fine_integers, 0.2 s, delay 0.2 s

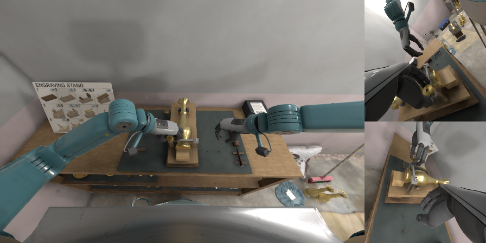R 365 -172 203, 0 0 -100, 65 76 1, 16, tips 16 31 124, 24 62 125, 7 62 125. L 362 50 210, 17 0 -98, -23 97 -4, 32, tips 15 -23 125, 24 -70 125, 7 -71 125. Base. Head 0 52. Camera 111 0 644, 61 0 -79, 0 -100 0
36507,-17243,20263,10905,29445,91,1591,1559,3119,12430,2408,6214,12517,693,6206,12538,36235,5005,20982,-3444,29492,-338,3247,1509,-2291,12462,2433,-7023,12506,661,-7053,12507,0,0,0,-8,9092

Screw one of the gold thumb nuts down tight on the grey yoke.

36507,-17232,20245,10906,29444,85,1629,1546,3049,12431,2409,6229,12521,692,6211,12535,36214,4950,20989,-7594,28706,-604,3247,1505,-2322,12457,2431,-7027,12504,659,-7040,12504,-7,3,-1,-10,9087
